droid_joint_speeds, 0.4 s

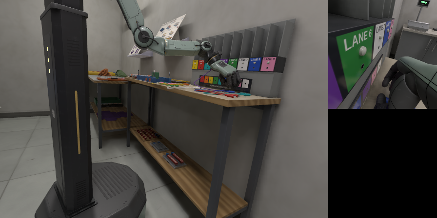R joints 35 20 73 -31 -60 87, 584 -446 877, 42 -11 -90, -26 -97 0, 9, tips 22 35 128, 24 75 130, 8 52 89, -13 48 79. Torso joints 751. Base. Camera -310 -827 934, 69 69 -23, 72 -69 7

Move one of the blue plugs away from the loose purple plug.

[0.00, 0.02, -0.21, -0.06, 0.14, 0.11, 0.91, 0.000, 0.000, 0.000, 0.000, 0.000, 0.000, 0.003, 0.000, 0.000, 0.000, 0.000, 0.004, 0.000, 0.000, 0.000, 0.000]
